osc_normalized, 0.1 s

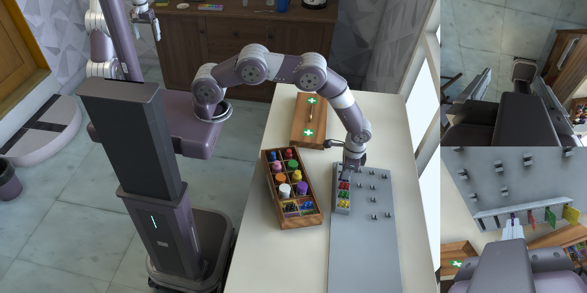R 83 -667 71, 0 0 -100, -100 0 0, 3. L 492 243 338, 0 0 -100, 0 -100 0, 94. Base. Camera -760 -489 1045, 66 23 -72, 26 -96 -7

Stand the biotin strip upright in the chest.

[0.002, 0.000, 0.015, 0.000, 0.000, 0.000, 0.99, 0.000, 0.000, 0.000, 0.000, 0.000, 0.000, -1.00, 0.000, 0.000, 0.000]
